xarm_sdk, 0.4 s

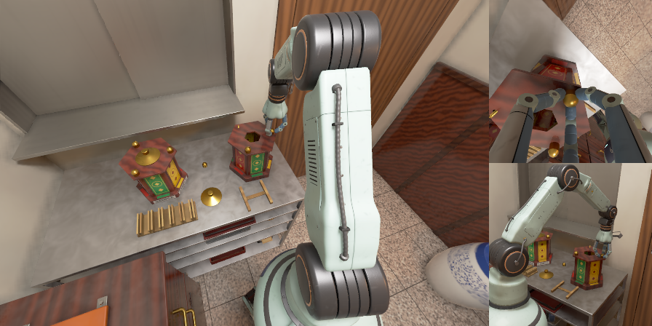R 478 -275 203, 0 0 -100, -100 6 0, 19, tips 0 -17 146, 15 9 145, -15 9 146. Base. Head -34 51. Camera 33 168 756, 52 -35 -78, -56 -83 0
arm.set_servo_cartesian([478.0, -274.7, 203.1, 179.9, 0.3, -93.2])
arm.set_gripper_position(113)
arm.move_thumb(0.0, -17.1, 146.3)
arm.move_index(15.2, 8.5, 145.4)
arm.move_middle(-15.3, 9.4, 145.7)
base.move(0.0, 0.0, 0.0)
head.move(-34.2, 51.5)

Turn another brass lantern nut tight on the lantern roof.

arm.set_servo_cartesian([477.2, -275.0, 205.9, 179.9, 0.2, -88.9])
arm.set_gripper_position(217)
arm.move_thumb(0.0, -28.0, 146.0)
arm.move_index(24.1, 13.9, 145.8)
arm.move_middle(-23.7, 14.2, 146.1)
base.move(-0.1, 0.0, 0.0)
head.move(-34.0, 51.5)
